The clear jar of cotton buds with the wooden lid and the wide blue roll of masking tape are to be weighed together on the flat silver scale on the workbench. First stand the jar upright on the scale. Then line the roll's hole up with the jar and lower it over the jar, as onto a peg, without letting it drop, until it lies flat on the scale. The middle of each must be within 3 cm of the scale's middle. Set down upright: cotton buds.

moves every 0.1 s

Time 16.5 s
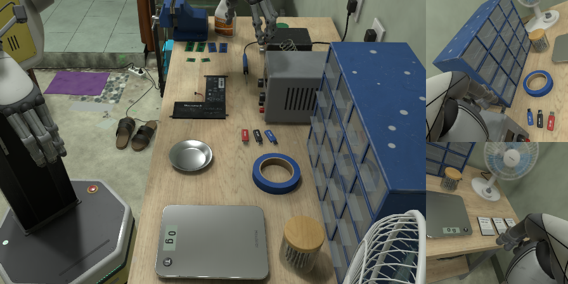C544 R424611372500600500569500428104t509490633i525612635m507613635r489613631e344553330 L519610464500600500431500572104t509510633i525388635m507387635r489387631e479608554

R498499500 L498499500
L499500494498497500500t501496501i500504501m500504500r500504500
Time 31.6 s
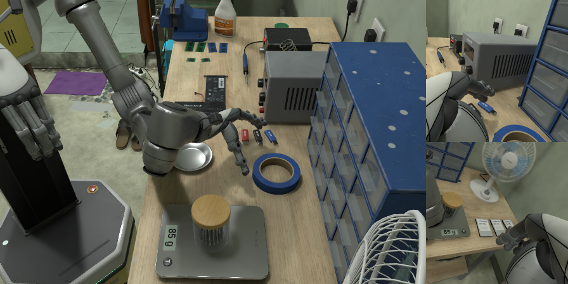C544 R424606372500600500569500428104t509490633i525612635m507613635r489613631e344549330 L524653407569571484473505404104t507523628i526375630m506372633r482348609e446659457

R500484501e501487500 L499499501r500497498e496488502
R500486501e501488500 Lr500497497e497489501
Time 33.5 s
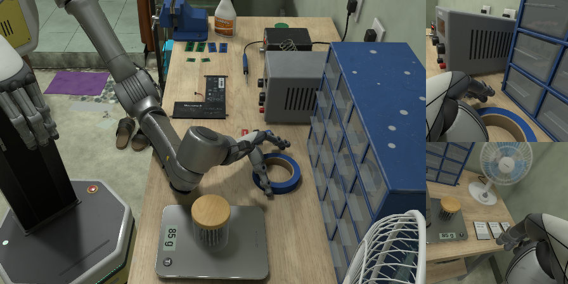C544 R424601372500600500569500428104t509490633i525612635m507613635r489613631e344542330 L538668404568571482469506405104t507523628i526375630m506372633r481343605e448652458

hold
Lt501496502m500508502
Lt502487505m501510503
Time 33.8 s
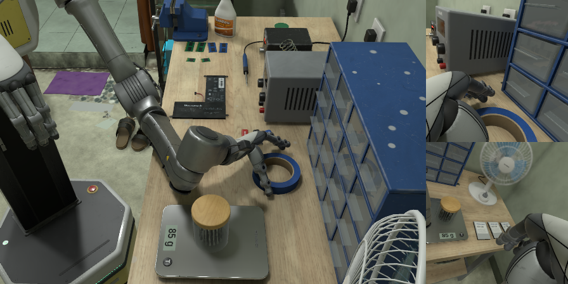C544 R424601372500600500569500428104t509490633i525612635m507613635r489613631e344542330 L538668404568571482469506405104t507522628i526375630m506374633r481343605e448652458

Lt501490504m501510503
Lt501492503m501510502
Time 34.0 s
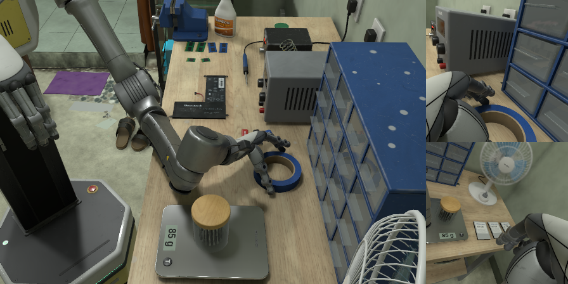C544 R424601372500600500569500428104t509490633i525612635m507613635r489613631e344542330 L538668404568571482469506405104t508514632i526375630m507381636r481343605e448652458

Lt500501500m500510502
Lm500510502
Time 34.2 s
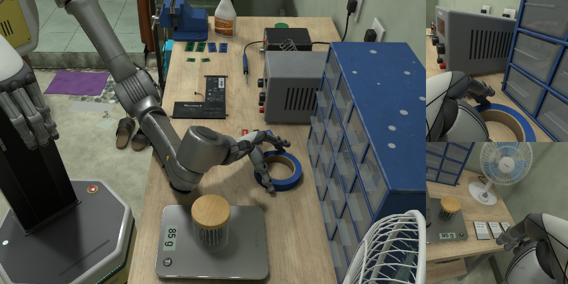C544 R424601372500600500569500428104t509490633i525612635m507613635r489613631e344542330 L538668404568571482469506405104t508512632i526375630m507386636r481343605e448652458

Lm500510501
Lm500510501
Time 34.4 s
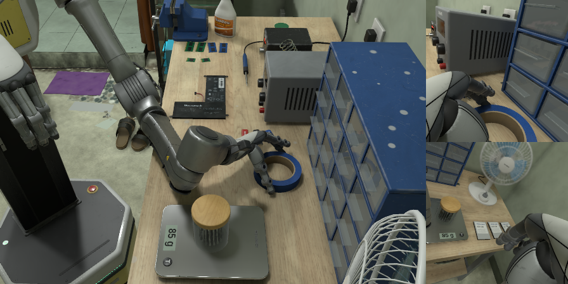C544 R424601372500600500569500428104t509490633i525612635m507613635r489613631e344542330 L538668404568571482469506405104t508516631i526375630m507390638r481343605e448652458

Lm499510501
Lm499510501
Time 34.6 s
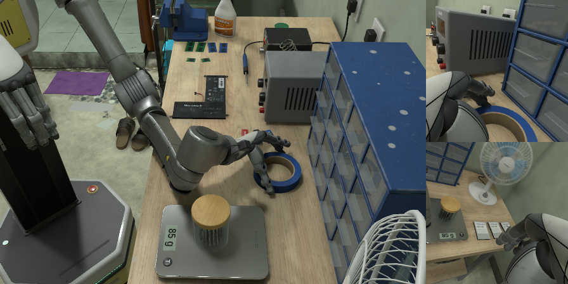C544 R424601372500600500569500428104t509490633i525612635m507613635r489613631e344542330 L538668404568571482469506405104t508517630i526375630m507393638r481343605e448652458

hold
Lm499510500
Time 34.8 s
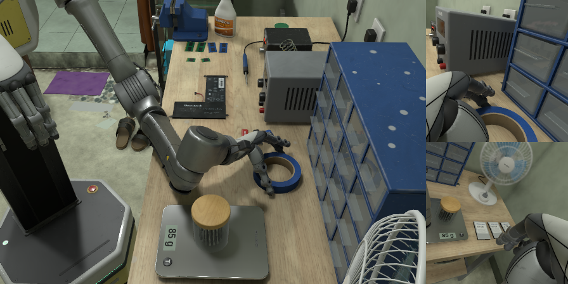C544 R424601372500600500569500428104t509490633i525612635m507613635r489613631e344542330 L538668404568571482469506405104t508518630i526375630m507394638r481343605e448652458

hold
hold
L499499500
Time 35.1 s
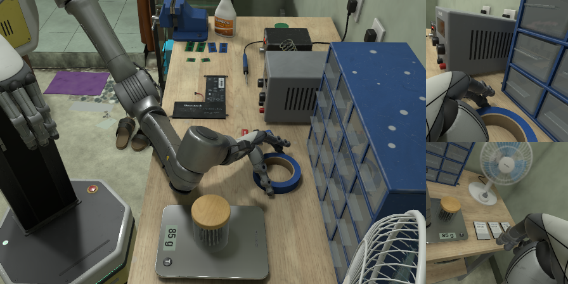C544 R424601372500600500569500428104t509490633i525612635m507613635r489613631e344542330 L538668404568571482469506405104t508519630i526375630m506395638r481343605e448652458

L499499499
hold
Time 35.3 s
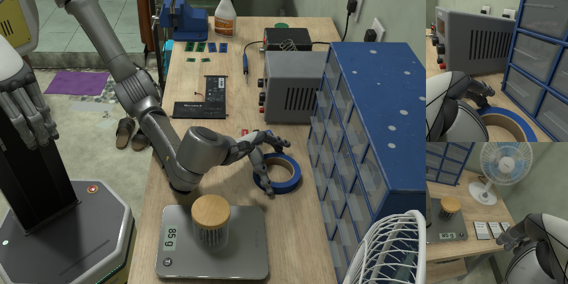C544 R424601372500600500569500428104t509490633i525612635m507613635r489613631e344542330 L538667404568571482469506405104t508519630i526375630m506395638r481343605e448652458

hold
hold
L499490501
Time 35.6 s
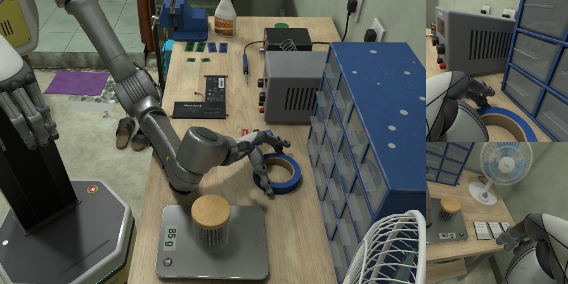C544 R424601372500600500569500428104t509490633i525612635m507613635r489613631e344542330 L538667404568571482469506405104t508519630i526375630m506395638r481343605e448652458

L499478500499501500500
L496466497499504499500e508494499
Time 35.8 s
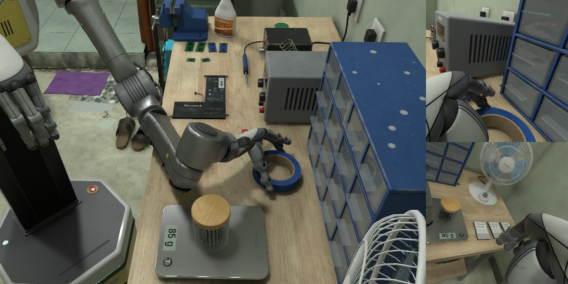C544 R424601372500600500569500428104t509490633i525612635m507613635r489613631e344542330 L538663403568571481468505405104t508520629i526375630m506396638r481343605e448652458

L492458494500507500500e508494499
L489455489500511500500e507495499
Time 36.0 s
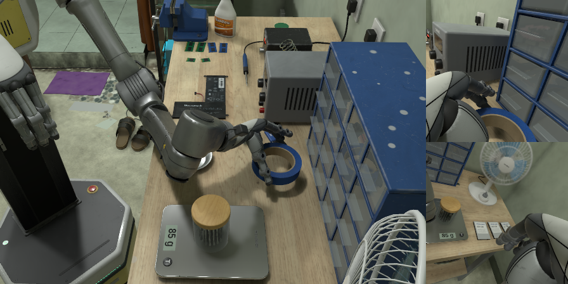C544 R424601372500600500569500428104t509490633i525612635m507613635r489613631e344542330 L537655402567571478464505407104t508520629i526375630m506396638r481343605e450651458

L486455485500515500500
L482458480500518500500
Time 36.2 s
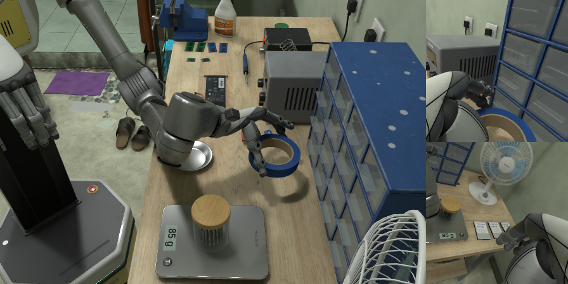C544 R424601372500600500569500428104t509490633i525612635m507613635r489613631e344542330 L534645398564571470453505412104t508520629i526375630m506396638r481343605e451650458

L478463476500518500500
R499500501 L474474471500518499500
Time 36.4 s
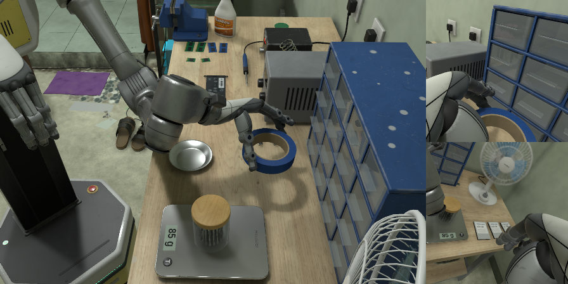C544 R424601372500600500569500428104t509490633i525612635m507613635r489613631e344542330 L530639394561571464444505417104t508520629i526375630m506396638r481343605e451649457

L471485467500518499500e496499494
L469492465500518500500e494500494
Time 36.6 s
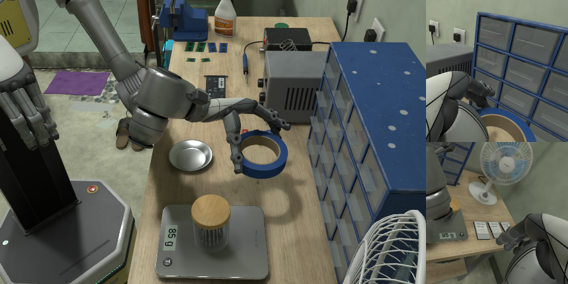C544 R424601372500600500569500428104t509490633i525612635m507613635r489613631e344542330 L524634387556571456434506425104t508520629i526375630m506396638r481343605e450649456

L469496464499518501500e492501493
L468499463499518500500e491501493
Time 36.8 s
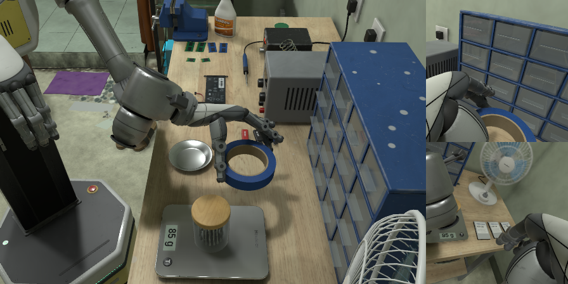C544 R424601372500600500569500428104t509490633i525612635m507613635r489613631e344542330 L516633376547571447422506438104t508520629i526375630m506396638r481343605e448650454

L468499464500518500500e494500494
L470500465500516500500e506495498
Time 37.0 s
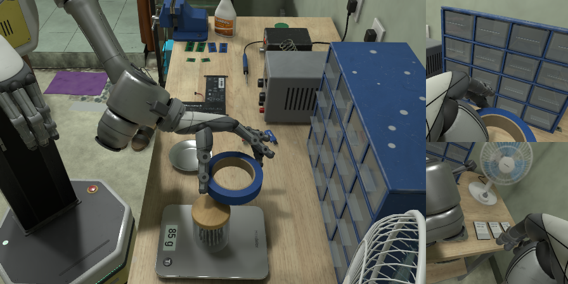C544 R424601372500600500569500428104t509490633i525612635m507613635r489613631e344542330 L510633370542571443416506446104t508520629i526375630m506396638r481343605e447650453

L473502469499513500500e517490502
L482508480499507501500e513493503
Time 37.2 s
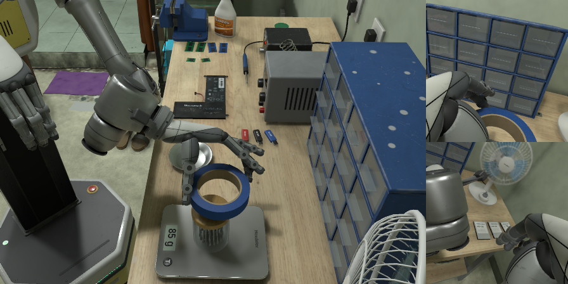C544 R424601372500600500569500428104t509490633i525612635m507613635r489613631e344542330 L502634360534571438410507457104t508520629i526375630m506396638r481343605e450648453

L491511491e508497503
L497507497e505498502
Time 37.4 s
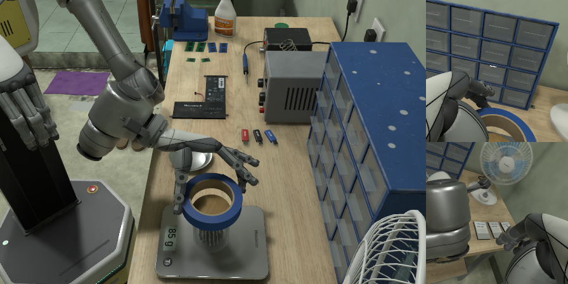C544 R424601372500600500569500428104t509490633i525612635m507613635r489613631e344542330 L500637357533571437409506459104t508520629i526375630m506396638r481343605e452647454

L499501501500501500500
hold
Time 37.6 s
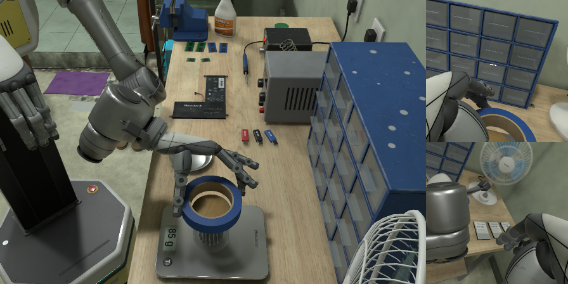C544 R424601372500600500569500428104t509490633i525612635m507613635r489613631e344542330 L500637357532571437409506459104t508520629i526375630m506396638r481343605e452647454

hold
L500499501
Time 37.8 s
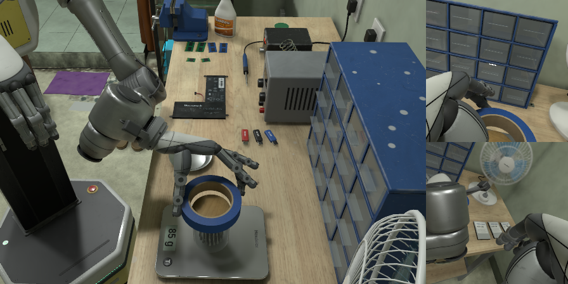C544 R424601372500600500569500428104t509490633i525612635m507613635r489613631e344542330 L500637357532571437409506460104t508520629i526375630m506396638r481343605e452647454

hold
hold
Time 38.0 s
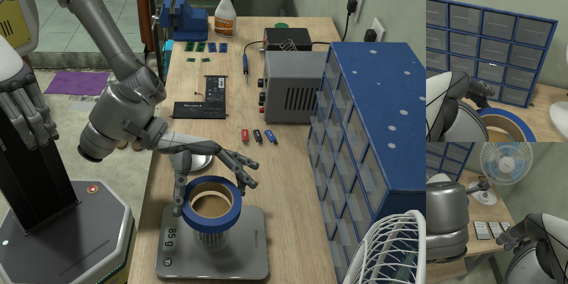C544 R424601372500600500569500428104t509490633i525612635m507613635r489613631e344542330 L500637357532571437409506460104t508520629i526375630m506396638r481343605e452647454

hold
L500499502
hold
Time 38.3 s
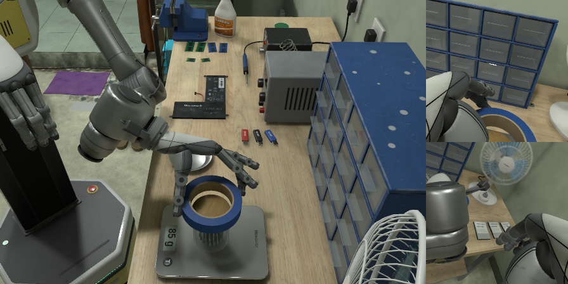C544 R424601372500600500569500428104t509490633i525612635m507613635r489613631e344542330 L500637357532571437409506460104t508520629i526375630m506396638r481343605e452647455

hold
hold
L499502501498500498500e502501504
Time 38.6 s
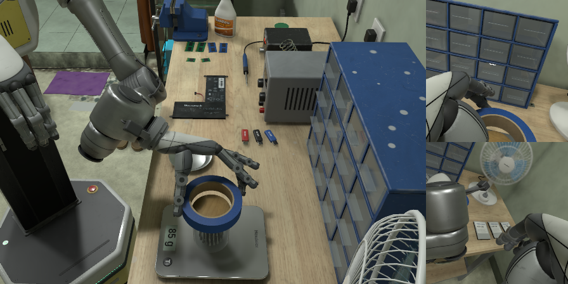C544 R424601372500600500569500428104t509490633i525612635m507613635r489613631e344542330 L500637357532571437409506460104t508520629i526375630m506396638r481343605e452647455

L498506502496500497500e504503509
L498508503e505502509
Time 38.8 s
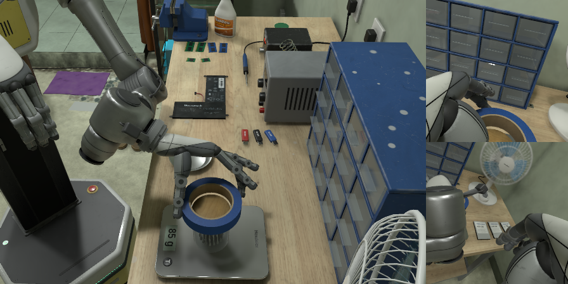C544 R424601372500600500569500428104t509490633i525612635m507613635r489613631e344542330 L500639357534568435409507460104t508520629i526375630m506396638r481343605e453648457

L499509502e505500506
L499511501e502501505
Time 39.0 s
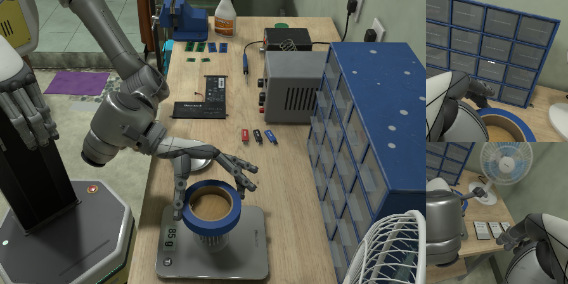C544 R424601372500600500569500428104t509490633i525612635m507613635r489613631e344542330 L500641358534568435409507460104t508520629i526375630m506396638r481343605e454648458

L499515501e499503505
L500519501e497505506
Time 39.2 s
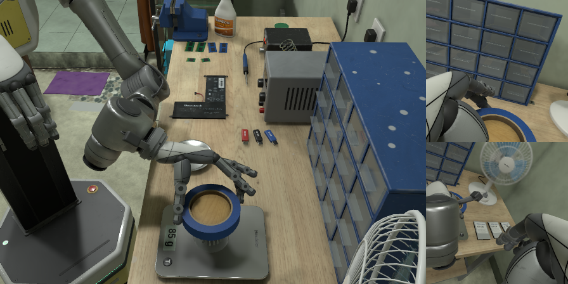C544 R424601372500600500569500428104t509490633i525612635m507613635r489613631e344542330 L500643358534568435409507460104t508520629i526375630m506396638r481343605e454649460

L500523502e496506506
L499524502e495507506
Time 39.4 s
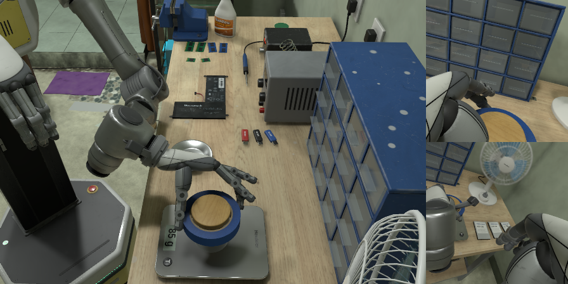C544 R424601372500600500569500428104t509490633i525612635m507613635r489613631e344542330 L500650358534568435409507460104t508520629i526375630m506396638r481343605e453651461

L499524501e495506505
L499522501499500500500e496505504
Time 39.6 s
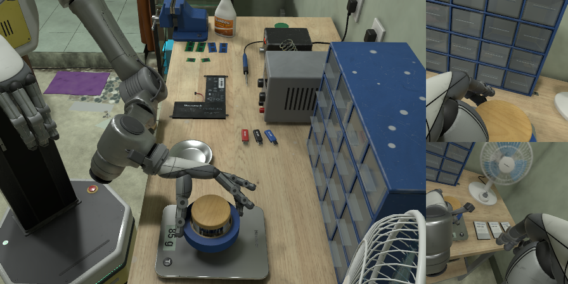C544 R424601372500600500569500428104t509490633i525612635m507613635r489613631e344542330 L500655358534568435409507460104t508520629i526375630m506396638r481343605e452652463

L499521502
L499515501
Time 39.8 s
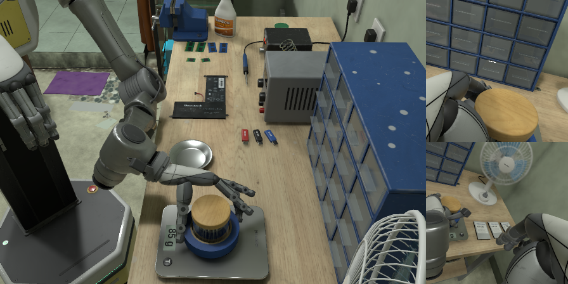C544 R424601372500600500569500428104t509490633i525612635m507613635r489613631e344542330 L500660358534567434409506459104t508520629i526375630m506396638r481343605e451654464

L500509501
L500504501
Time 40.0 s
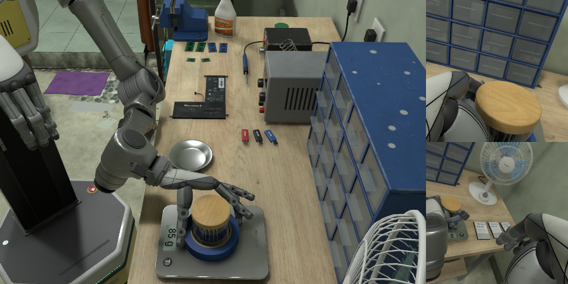C544 R424601372500600500569500428104t509490633i525612635m507613635r489613631e344542330 L500662358534567434409506459104t508520629i526375630m506396638r481343605e450654464

hold
L499499501
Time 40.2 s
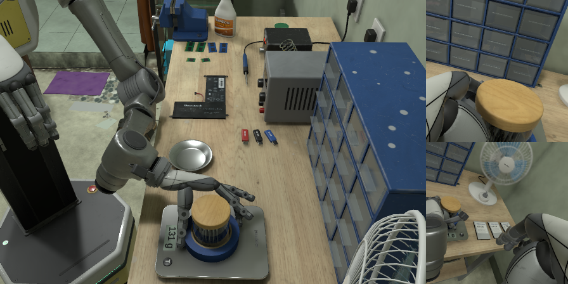C544 R424601372500600500569500428104t509490633i525612635m507613635r489613631e344542330 L500663358534567434409506459104t508520629i526375630m506396638r481343605e450654464

hold
hold
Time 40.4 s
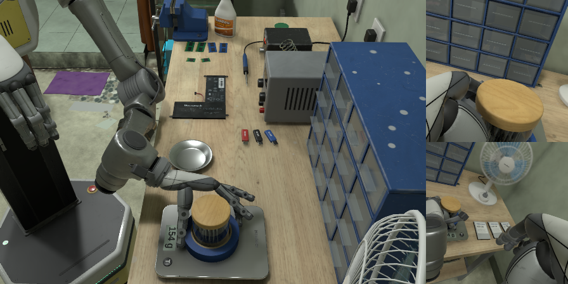C544 R424601372500600500569500428104t509490633i525612635m507613635r489613631e344542330 L500663358534567434409506459104t508520629i526375630m506396638r481343605e450654464

hold
Lt499509496m500490499
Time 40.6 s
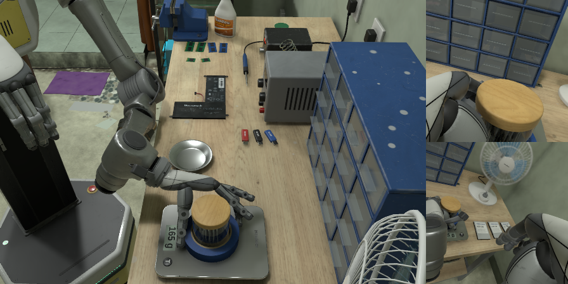C544 R424601372500600500569500428104t509490633i525612635m507613635r489613631e344542330 L500663358534567434409506459104t508520629i526375630m506396638r481343605e450654464

Lt499512494m499490499
hold
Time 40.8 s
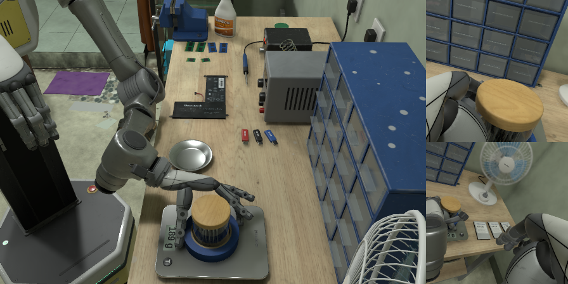C544 R424601372500600500569500428104t509490633i525612635m507613635r489613631e344542330 L500663358534567434409506460104t507523628i526375630m506392638r481343605e450654464

Lt499506496m500490498
Lt499506496m501490498
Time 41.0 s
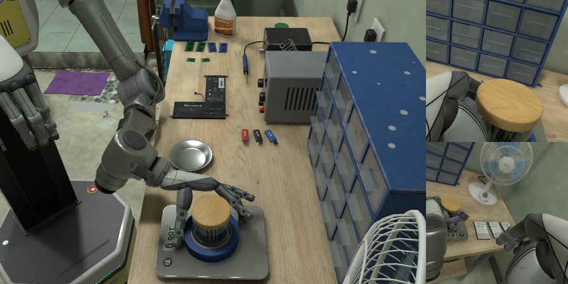C544 R424601372500600500569500428104t509490633i525612635m507613635r489613631e344542330 L500663358534567434409506460104t507528625i526375630m505385637r481343605e450654464

Lm501490498
Lm501491498
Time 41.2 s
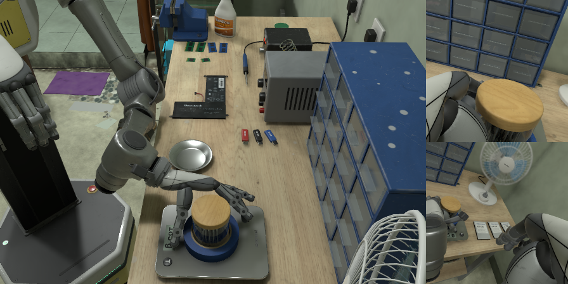C544 R424601372500600500569500428104t509490633i525612635m507613635r489613631e344542330 L500663358534567434409506460104t506531623i526375630m506377635r481343605e450654464

Lm500495498
hold
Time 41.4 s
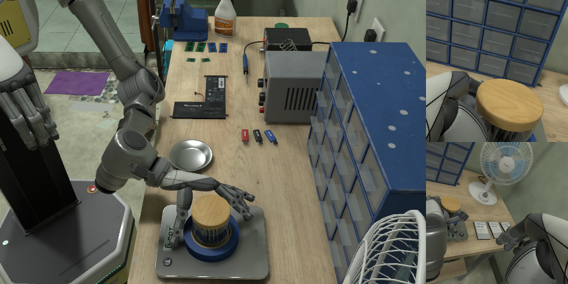C544 R424601372500600500569500428104t509490633i525612635m507613635r489613631e344542330 L500663358534567434409506460104t506532623i526375630m506373634r481343605e450654464

hold
L497494506
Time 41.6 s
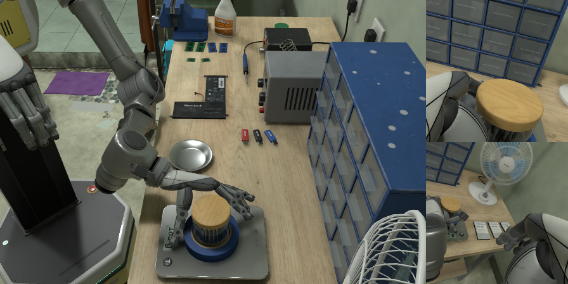C544 R424601372500600500569500428104t509490633i525612635m507613635r489613631e344542330 L500663358534567434409506459104t506532623i526375630m506372633r481343605e450654464

L494488511
L492481516
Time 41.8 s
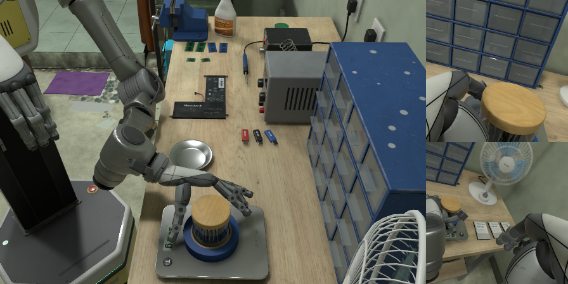C544 R424601372500600500569500428104t509490633i525612635m507613635r489613631e344542330 L499661360534567434409506460104t506532623i526375630m506372633r481343605e450655466

L490475519e504501508
L490467520e506498505
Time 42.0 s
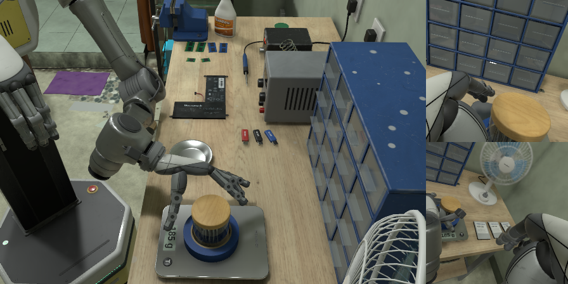C544 R424601372500600500569500428104t509490633i525612635m507613635r489613631e344542330 L496655364534567434409506460104t506532623i526375630m506372633r481343605e450656468

L491460517e507495499
L493458512e508492492
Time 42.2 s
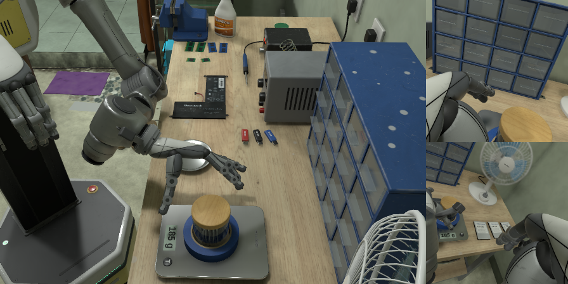C544 R424601372500600500569500428104t509490633i525612635m507613635r489613631e344542330 L495647368534567434409506460104t506532623i526375630m506372633r481343605e452655469

L496460507e508489488
L498469504
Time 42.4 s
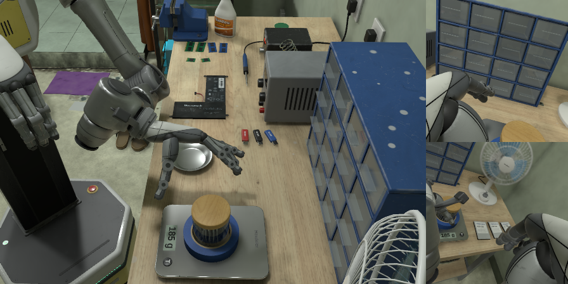C544 R424601372500600500569500428104t509490633i525612635m507613635r489613631e344542330 L494639369534567434409506460104t506532623i526375630m506372633r481343605e453653466

L498478503
L499488502
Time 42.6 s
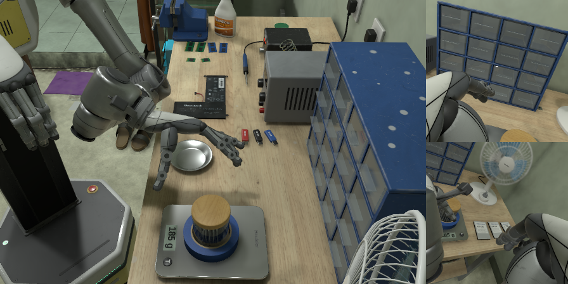C544 R424601372500600500569500428104t509490633i525612635m507613635r489613631e344542330 L493635370534567434409506460104t506532623i526375630m506372633r481343605e454651465

L499495501
hold
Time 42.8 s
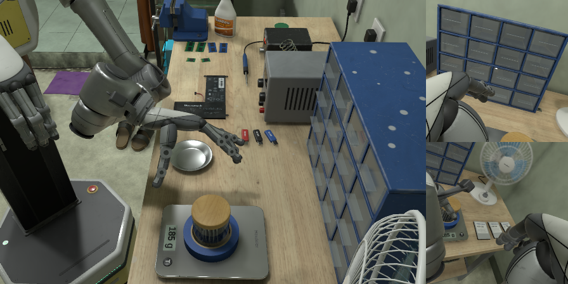C544 R424601372500600500569500428104t509490633i525612635m507613635r489613631e344542330 L493633370534567434409506460104t506532623i526375630m506372633r481343605e454651464

hold
hold
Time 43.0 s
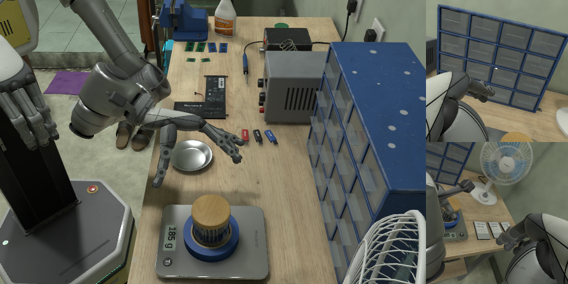C544 R424601372500600500569500428104t509490633i525612635m507613635r489613631e344542330 L493633370534567434409506459104t506532623i526375630m506372633r481343605e454651464

hold
hold
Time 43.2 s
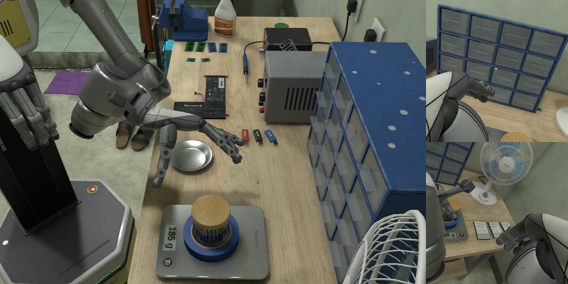C544 R424601372500600500569500428104t509490633i525612635m507613635r489613631e344542330 L493633370534567434409506459104t506532623i526375630m506372633r481343605e454651464

hold
hold
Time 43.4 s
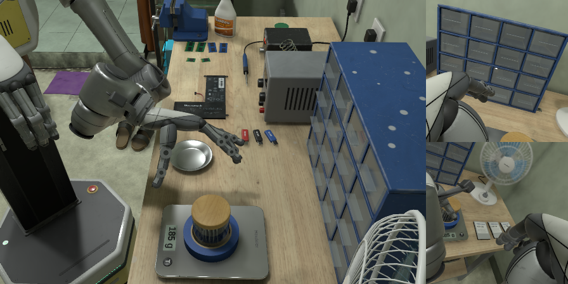C544 R424601372500600500569500428104t509490633i525612635m507613635r489613631e344542330 L493633370534567434409506459104t506532623i526375630m506372633r481343605e454651464

done
